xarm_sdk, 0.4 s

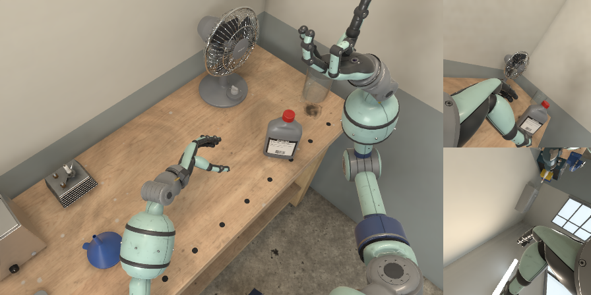R 405 -325 726, 19 13 97, 24 96 -17, 96, tips 15 -12 123, 23 106 124, 6 106 125, -10 40 66. L 561 -228 262, -44 -80 -41, -87 49 -3, 80, tips 15 -1 125, 21 -95 126, 4 -97 125, -12 -98 122. Camera 208 134 1043, 39 -40 -83, -70 -71 1
right.set_servo_cartesian([405.4, -324.8, 725.8, -10.1, 8.8, -15.4])
right.set_gripper_position(850)
right.move_thumb(15.1, -12.3, 123.0)
right.move_index(23.3, 105.5, 124.3)
right.move_middle(6.1, 106.3, 125.3)
right.move_ring(-10.1, 40.1, 66.4)
left.set_servo_cartesian([560.9, -227.5, 262.1, -175.7, -65.6, -123.6])
left.set_gripper_position(709)
left.move_thumb(15.2, -0.9, 125.0)
left.move_index(21.0, -95.2, 125.7)
left.move_middle(4.1, -96.8, 125.2)
left.move_ring(-12.4, -98.1, 121.5)

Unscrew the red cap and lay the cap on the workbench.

right.set_servo_cartesian([469.4, -359.5, 720.1, 7.5, 32.8, 1.9])
right.move_thumb(14.9, -12.0, 123.1)
right.move_index(22.6, 105.6, 124.3)
right.move_middle(5.4, 106.3, 125.3)
right.move_ring(-10.1, 39.4, 67.0)
left.set_servo_cartesian([564.2, -273.5, 197.5, -178.3, -60.8, -124.5])
left.set_gripper_position(758)
left.move_thumb(15.3, 3.4, 124.1)
left.move_index(21.0, -97.4, 125.0)
left.move_middle(4.0, -97.2, 125.2)
